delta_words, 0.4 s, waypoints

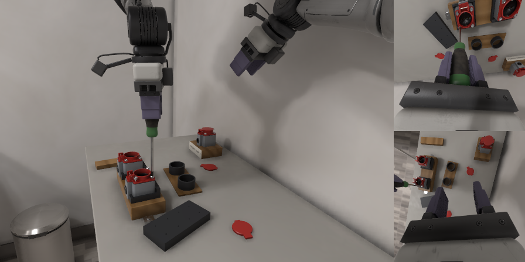R 122 26 643, -48 74 47, 70 -1 72, 50. L -93 124 526, 5 100 0, -6 0 100, 29. Base. Camera 372, 1 30 95, 100 -4 0

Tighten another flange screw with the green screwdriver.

R right 0 L up 8 ccw 30 close 29 B500500500
